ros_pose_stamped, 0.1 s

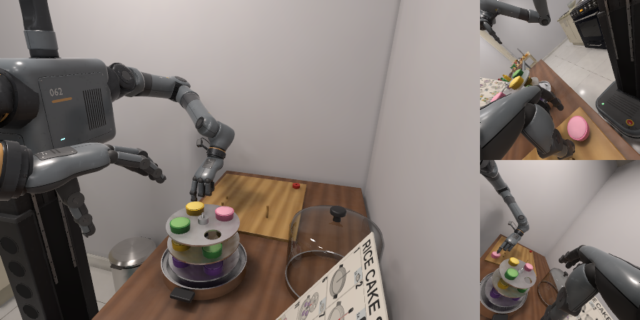R 435 -290 332, 25 44 -86, 44 75 50, 96, tips 17 -13 122, 29 106 123, 6 107 125, -18 107 121. L 389 184 85, 0 0 -100, 17 99 0, 39, tips 17 -8 123, 27 -84 125, 6 -44 75, -13 -40 66. Base. Camera 705 -626 544, -22 91 -35, 97 24 1
right_pose: {position: {x: 0.4351, y: -0.2896, z: 0.3320}, orientation: {x: 0.252, y: 0.932, z: 0.253, w: 0.067}}
right_gripper: {position: 0.0960}
right_thumb: {thumb_x: 0.0168, thumb_y: -0.0127, thumb_z: 0.1219}
right_index: {index_x: 0.0291, index_y: 0.1060, index_z: 0.1235}
right_middle: {middle_x: 0.0056, middle_y: 0.1070, middle_z: 0.1246}
right_ring: {ring_x: -0.0180, ring_y: 0.1068, ring_z: 0.1211}
left_pose: {position: {x: 0.3886, y: 0.1841, z: 0.0850}, orientation: {x: -0.085, y: -0.996, z: 0.002, w: 0.002}}
left_gripper: {position: 0.0389}
left_thumb: {thumb_x: 0.0165, thumb_y: -0.0084, thumb_z: 0.1235}
left_index: {index_x: 0.0269, index_y: -0.0841, index_z: 0.1250}
left_middle: {middle_x: 0.0056, middle_y: -0.0436, middle_z: 0.0748}
left_ring: {ring_x: -0.0131, ring_y: -0.0402, ring_z: 0.0662}
base: {forward: 0.0000, left: 0.0000, turn_left: 0.000}

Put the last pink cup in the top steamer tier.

right_pose: {position: {x: 0.4353, y: -0.2897, z: 0.3319}, orientation: {x: 0.252, y: 0.932, z: 0.253, w: 0.067}}
left_pose: {position: {x: 0.3851, y: 0.1841, z: 0.0779}, orientation: {x: -0.085, y: -0.996, z: 0.002, w: 0.002}}
left_thumb: {thumb_x: 0.0170, thumb_y: -0.0079, thumb_z: 0.1235}
left_index: {index_x: 0.0271, index_y: -0.0842, index_z: 0.1250}
left_middle: {middle_x: 0.0056, middle_y: -0.0436, middle_z: 0.0745}
left_ring: {ring_x: -0.0133, ring_y: -0.0404, ring_z: 0.0661}
base: {forward: 0.0001, left: 0.0000, turn_left: 0.000}
